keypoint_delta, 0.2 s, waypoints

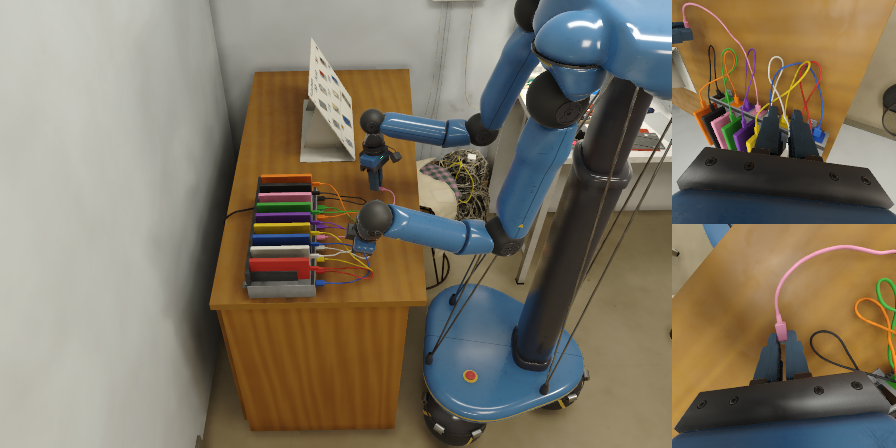R 112 1121 1385, 8 99 -11, -55 -5 -83, 11. L 43 1021 1019, -15 86 49, -13 47 -87, 18. Base. Camera 1915, -1 68 73, 100 1 0

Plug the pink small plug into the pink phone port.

R531490472487499465500495484 L513509537513485534516476527
